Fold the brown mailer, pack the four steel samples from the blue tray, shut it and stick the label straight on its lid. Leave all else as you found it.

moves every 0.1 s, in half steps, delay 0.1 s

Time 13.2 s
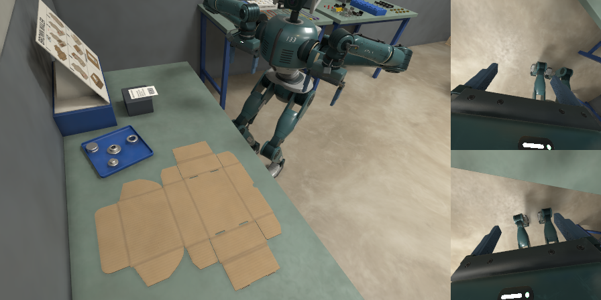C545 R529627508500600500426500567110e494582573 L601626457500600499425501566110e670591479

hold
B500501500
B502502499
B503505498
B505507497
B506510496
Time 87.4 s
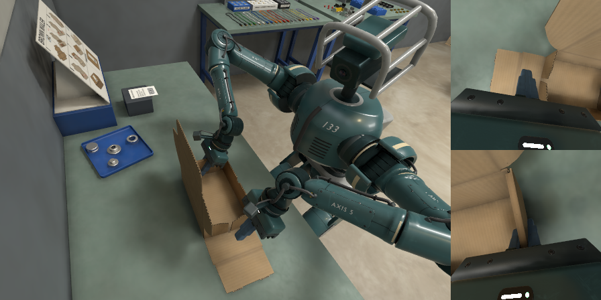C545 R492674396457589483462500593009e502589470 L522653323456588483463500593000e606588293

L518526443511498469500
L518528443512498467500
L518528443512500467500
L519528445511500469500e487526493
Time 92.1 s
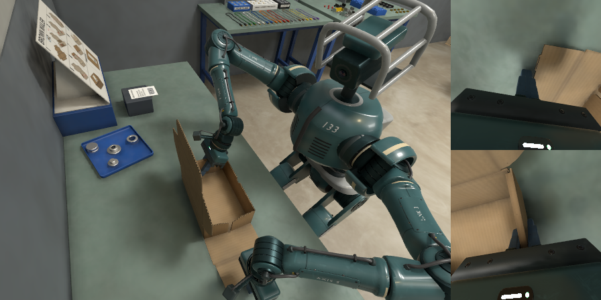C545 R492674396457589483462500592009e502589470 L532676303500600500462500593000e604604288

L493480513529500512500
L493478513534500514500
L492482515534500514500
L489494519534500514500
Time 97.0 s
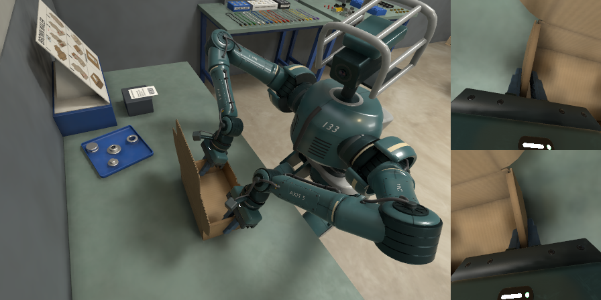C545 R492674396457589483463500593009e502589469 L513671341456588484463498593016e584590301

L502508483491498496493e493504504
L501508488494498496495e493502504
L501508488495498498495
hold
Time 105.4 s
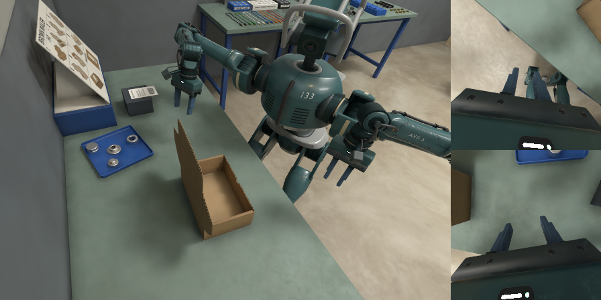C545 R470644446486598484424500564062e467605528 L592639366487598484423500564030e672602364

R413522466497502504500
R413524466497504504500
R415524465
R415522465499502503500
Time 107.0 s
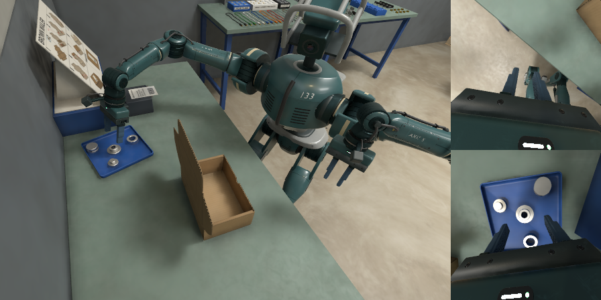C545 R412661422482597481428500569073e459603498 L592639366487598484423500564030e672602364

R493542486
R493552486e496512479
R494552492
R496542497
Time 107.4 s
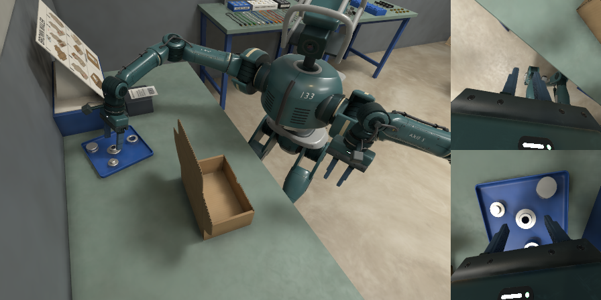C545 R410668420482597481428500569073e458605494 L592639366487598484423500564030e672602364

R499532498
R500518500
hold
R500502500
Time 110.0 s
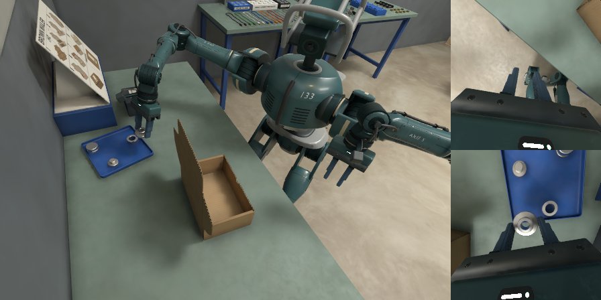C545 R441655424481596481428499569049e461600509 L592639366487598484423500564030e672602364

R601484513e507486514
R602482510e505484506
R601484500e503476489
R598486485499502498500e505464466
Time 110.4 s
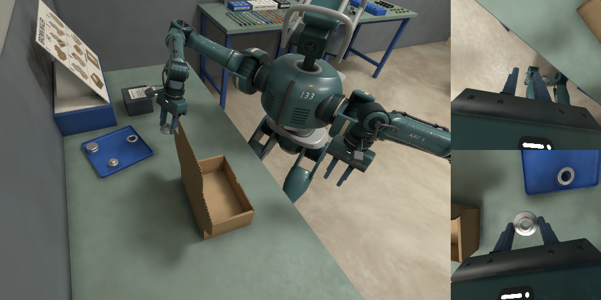C545 R463651428481597481428499569049e463597512 L592639366487598484423500564030e672602364

R586488467499514498500
R572492452499528498500
R561498435501534497500
R553498423500536500500e526452385
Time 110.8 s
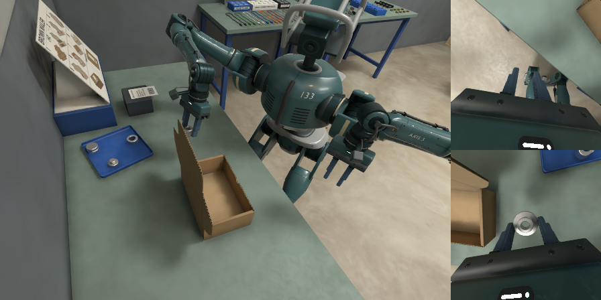C545 R482649421480597484436500577049e464587499 L592639366487598484423500564030e672602364

R549500416500536500500e535460385
R546500414497532499500e540474390
R537500409497520499500e538490399
R530502406e537502407
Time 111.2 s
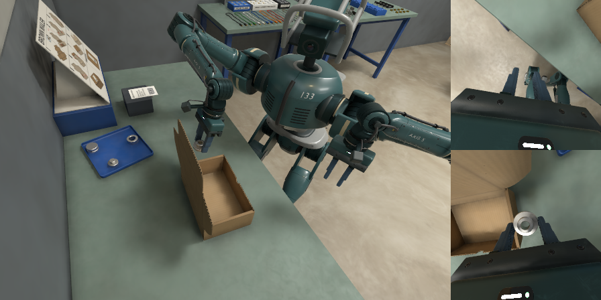C545 R493649403476597490459499591049e472579473 L592639366487598484423500564030e672602364

R527504403e540510412
R525502400e542516415
R523502400e546522418
R521502401e551526420
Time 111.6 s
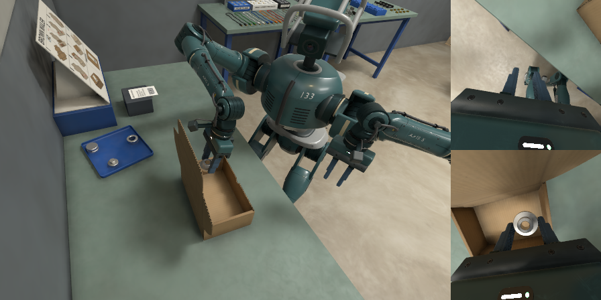C545 R499650382476597491462500593049e481581453 L592639366487598484423500564030e672602364

R520502400e557530423
R520502407e558534430
R510502445e537522458
R500500482
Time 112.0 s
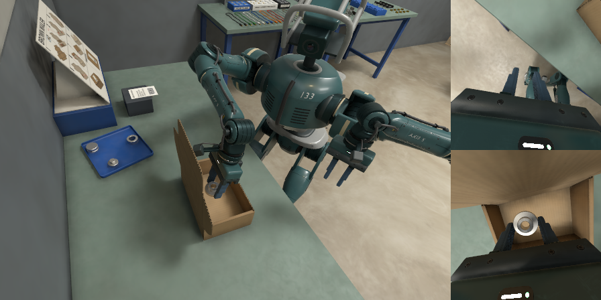C545 R505651360476597491462500593049e493588436 L592640366487598484423500564030e672602364

hold
hold
hold
hold
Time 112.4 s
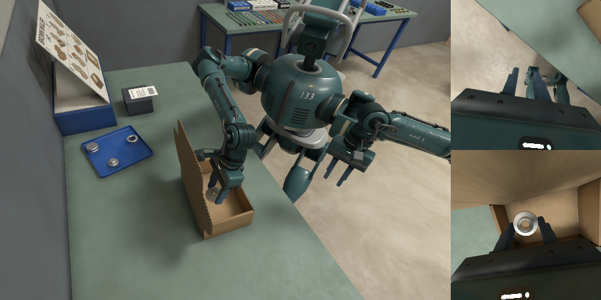C545 R505651358476597490462500592049e495589434 L592639366487598484423500564030e672602364

R499498503
R499496503
hold
hold
hold
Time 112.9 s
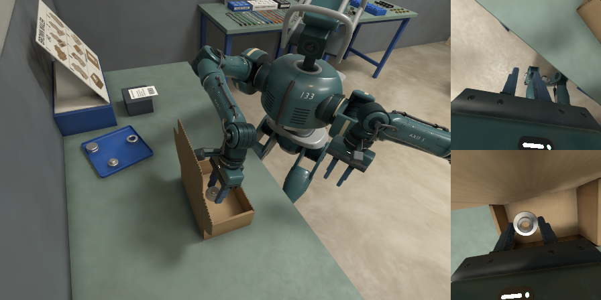C545 R505651358476597490462500592049e495588435 L592639366487598484423500564030e672602364

R494540496
R487582493
R488598495
R495588498e497536486
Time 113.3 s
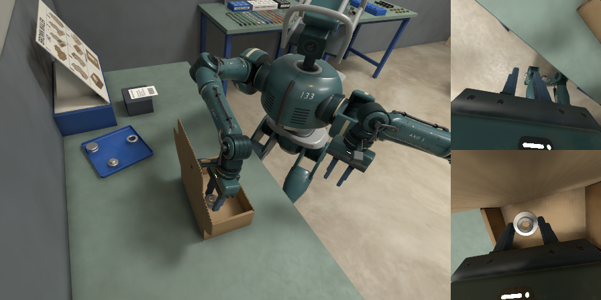C545 R503663357476597490462500592049e493593433 L592640366487598484423500564030e672602364

R499562498
R500534500
R500516500
R500510500500500500515
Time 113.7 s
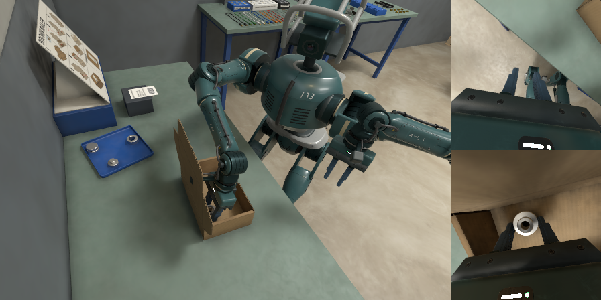C545 R503675357476597490462500592049e493599431 L592639366487598484423500564030e672602364

hold
hold
hold
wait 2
R504456503
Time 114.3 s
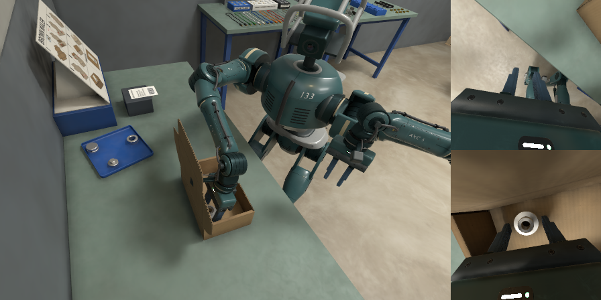C545 R503675357476597490462500592064e493600430 L592640366487598484423500564030e672602364

R505412506
R502396517e498444526
R499406532502500499503e491442534
R493428556e473446552
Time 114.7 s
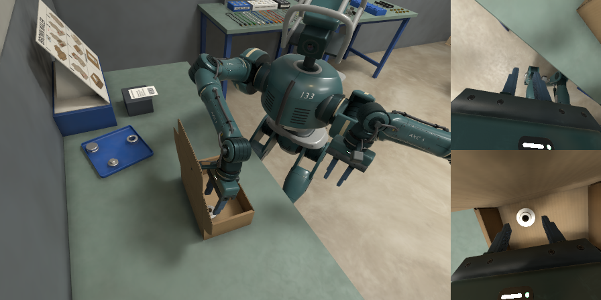C545 R503660359476596490462500592064e492592434 L592640366487598484423500564030e672602364

R484454578500500500500
R478478592
R477494600
R478500601e454480585
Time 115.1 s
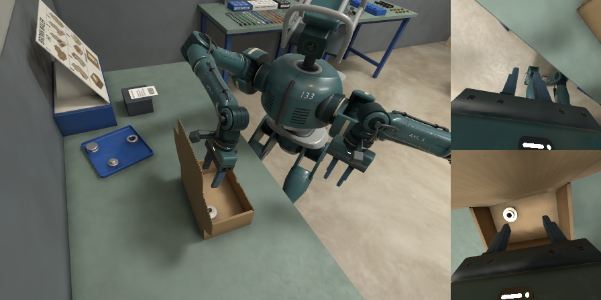C545 R500649375476596489462500592067e484582448 L592640366487598484423500564030e672602364

R475502600e459482586
R471502601e461492590
R465502599e463500593
R457502596e465508599
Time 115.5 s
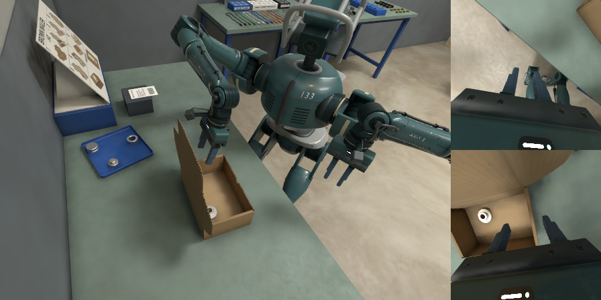C545 R494648397476596489461501592067e474579468 L592639366487598484423500564030e672602364

R451502593
R444504587
R435506583
R424508571503498501500e484542596
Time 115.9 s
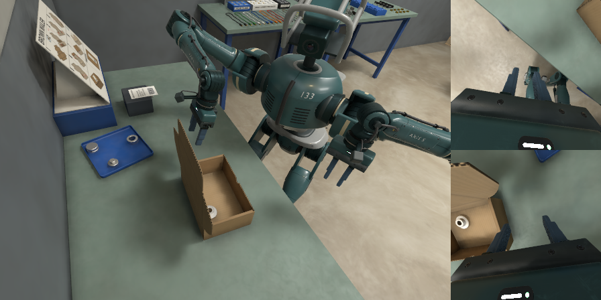C545 R484649418476597489462501592067e466583491 L592639366487598484423500564030e672602364

R414514556e489544580
R406518535501496502500
R398520521501494502500e488554542
R396522513500494500500
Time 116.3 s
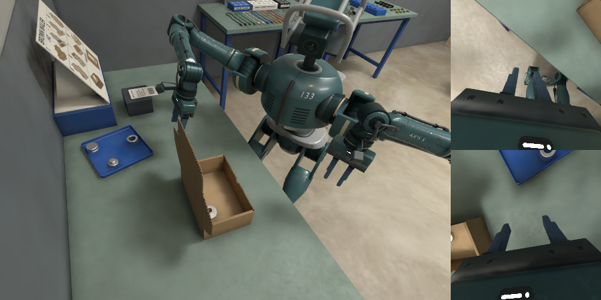C545 R466651430476597489459500591067e463593509 L592639366487598484423500564030e672602364

R396522508500494500500
R397522506501494502500
R397522506501494502500
R398522507499494503500
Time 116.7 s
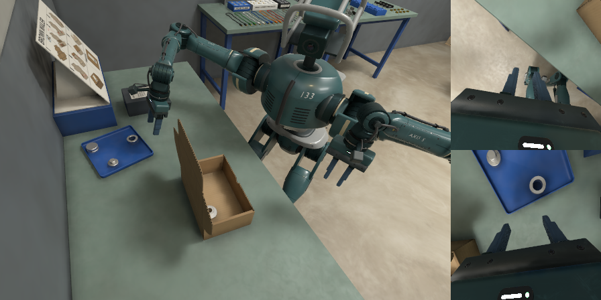C545 R440657432478597488454500589067e461602513 L592639366487598484423500564030e672602364

R404520506499494503500e496504488
R441512503
R481502498
hold
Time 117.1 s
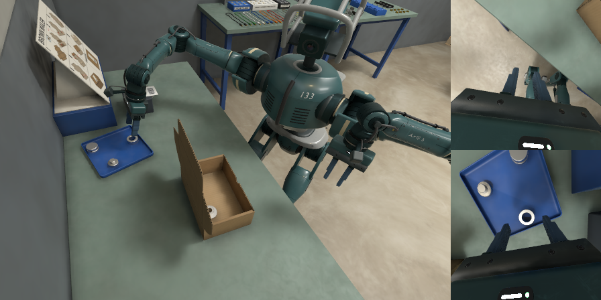C545 R424660434478597488451500587067e461603512 L592640366487598484423500564030e672602364

hold
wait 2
R502500499
hold
hold
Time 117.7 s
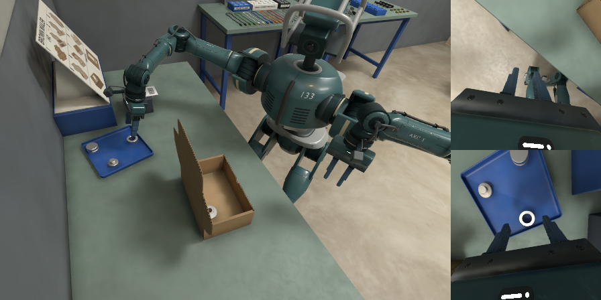C545 R424660433477596487451500587067e461603511 L592639366487598484423500564030e672602364

R493546499e494524496
R487586497
R489578501
R497542499
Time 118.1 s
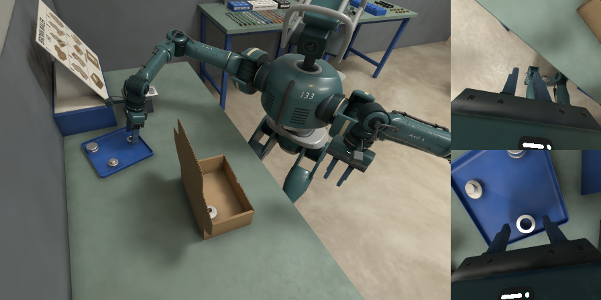C545 R423672433477597488451500587067e460607510 L592639366487598484423500564030e672602364

R500516500
R500504500
hold
R500502500500500500460
R500502500500500500460
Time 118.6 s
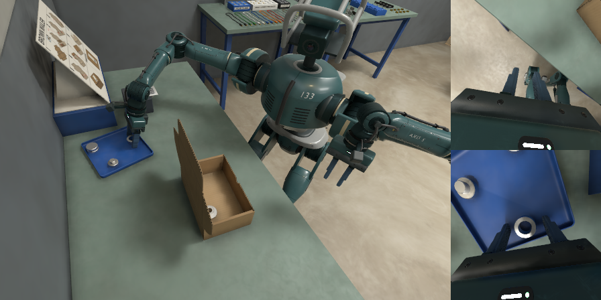C545 R423675433477596487451500587067e459608510 L592639366487598484423500564030e672602364

R500502500499500498460
R500502500499500498460
R500502500500500500460
R500502500500500500460
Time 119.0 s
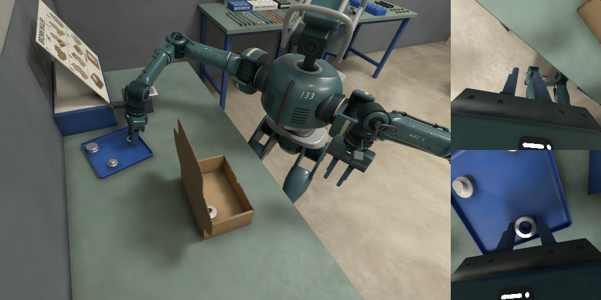C545 R423675433477597487451500587041e459609510 L592639366487598484423500564030e672602364

hold
hold
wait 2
R505460502
R515420503
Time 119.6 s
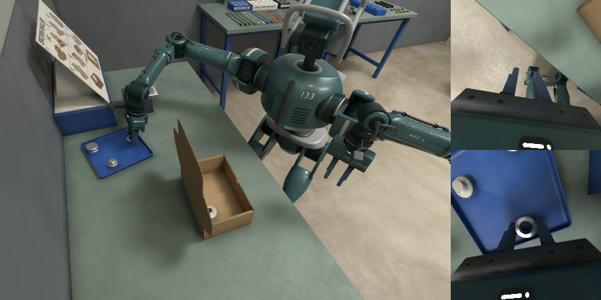C545 R423675433477597488452500587040e459609510 L592640366487598484423500564030e672602364

R540414500
R564434498
R580456495e507480510
R593472493
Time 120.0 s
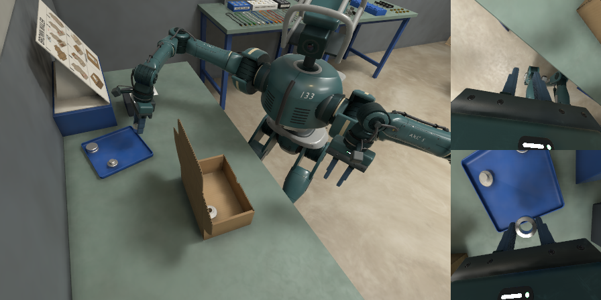C545 R433658433477596487451500587040e461605514 L592639366487598484423500564030e672602364

R599480492
R597482493
R597480491
R597480488e502472477
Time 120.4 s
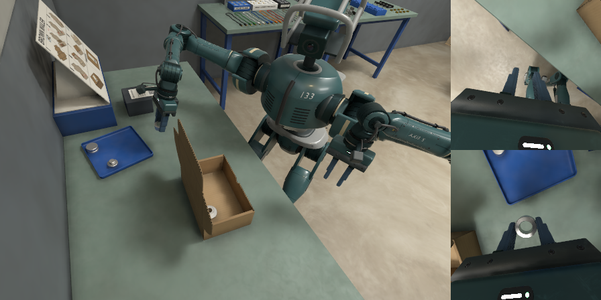C545 R455654432477596487452500588040e462602514 L592639366487598484423500564030e672602364

R595482480e502462465
R593484470
R586488453499504498500
R576492438499508498500
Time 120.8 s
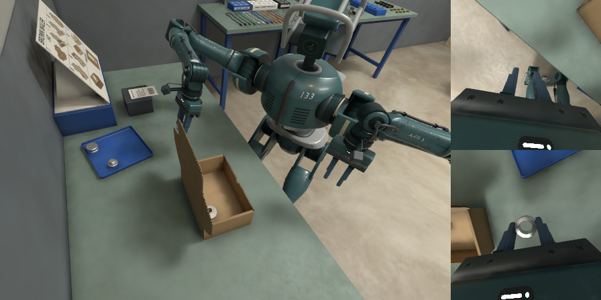C545 R475650426476596488452500588040e462595506 L592639366487598484423500564030e672602364

R565496426501510497500e517456397
R557498419499510498500
R548500414500508500500
R541502409500506500500
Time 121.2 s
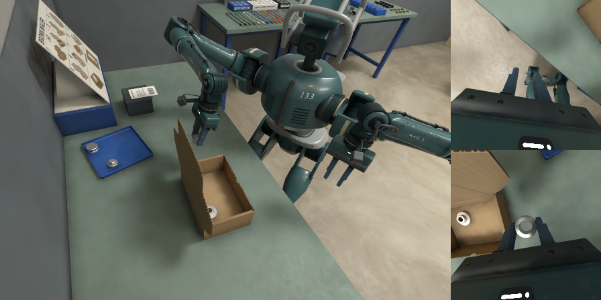C545 R489649410476597490459499591040e465586484 L592639366487598484423500564030e672602364

R530504406497504499500
R518504403e533502416
R511506402e537506418
R507506409e538512424
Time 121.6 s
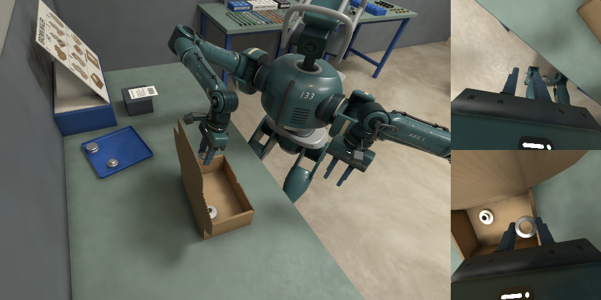C545 R495650389476597490462500592040e473585462 L592639366487598484423500564030e672602364

R502504443
hold
hold
hold
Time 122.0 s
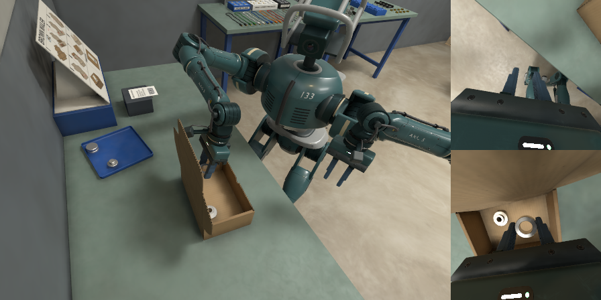C545 R496651379476597490461500592040e478587452 L592639366487598484423500564030e672602363

hold
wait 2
R497498499
hold
hold
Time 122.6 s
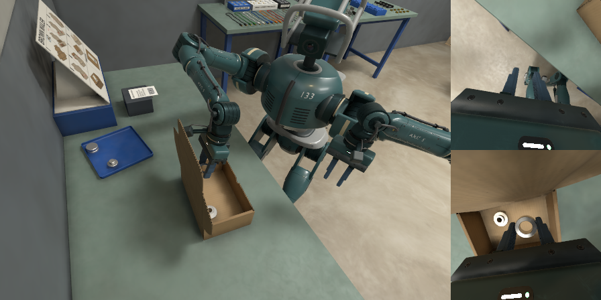C545 R496651379476597490461500592040e478586452 L592639366487598484423500564030e672602364

hold
R493542499
R487582497
R490596498
R496588500e495536482
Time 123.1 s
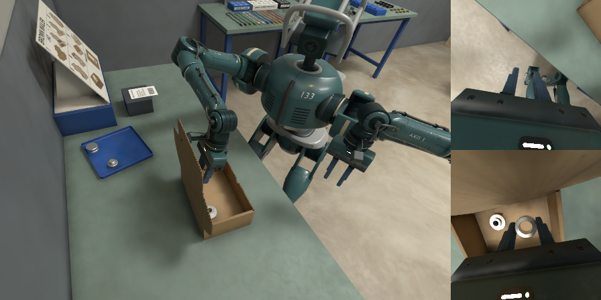C545 R494660378476597490461500592040e476591451 L592639366487598484423500564030e672602364

R500562500
R500534500500500500500
R500516500
R500510500500500500515
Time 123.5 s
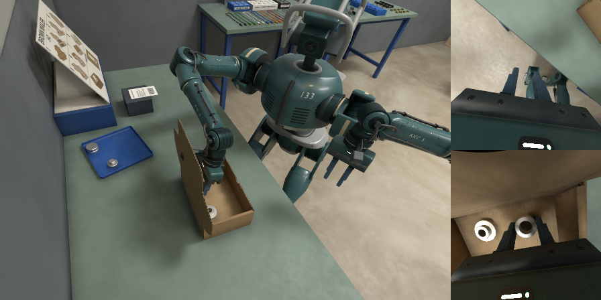C545 R494675378476597490461500592040e475598448 L592639366487598484423500564030e672602364

hold
R500502500
hold
hold
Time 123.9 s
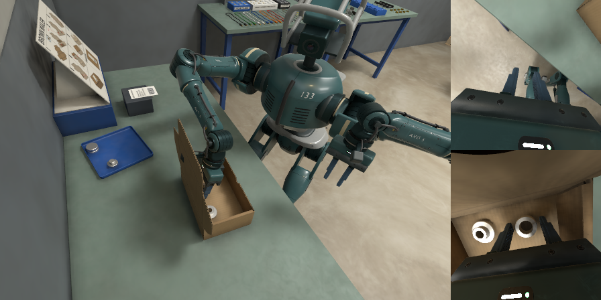C545 R494675378476597490461500592055e475598448 L592639366487598484423500564030e672602364

hold
R503456501
R506410504
R508394507e509448522
R507402514e510450524
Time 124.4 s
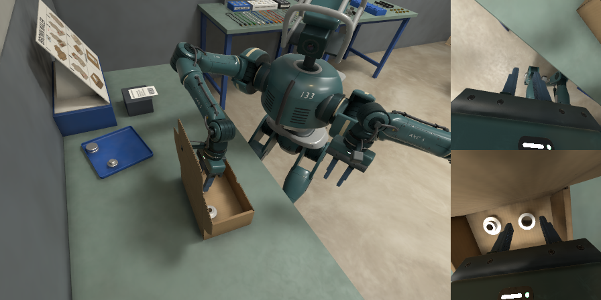C545 R495663379476597490461500592055e475594450 L592639366487598484423500564030e672602364

R504428543e493460544
R499458577e476472566
R489482596e467484580
R482496601e464494588
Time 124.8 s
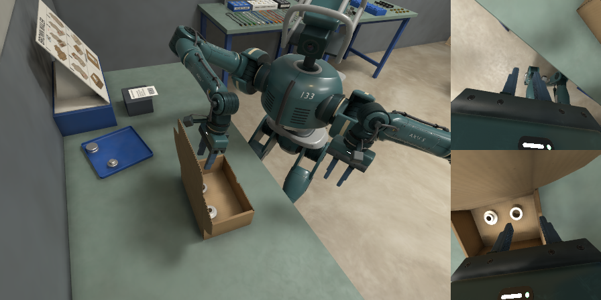C545 R494649394476596489461500592055e472584465 L592639366487598484423500564030e672602364

R470502599e465504594
R457502596e468514600
R449502594e473522604
R442502588e478532606
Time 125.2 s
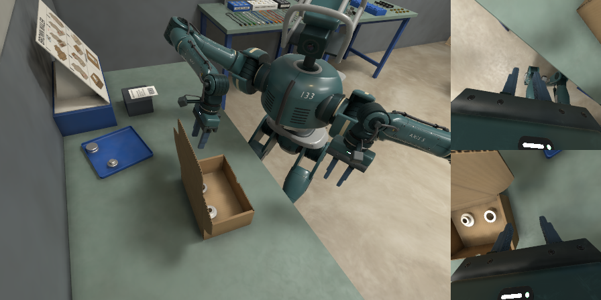C545 R487649413476597489461501592055e466585481 L592640366487598484423500564030e672602364

R428506575503498501500e484538600
R416508559503496501500e491540588
R406510535500494500500
R399512514500490500500
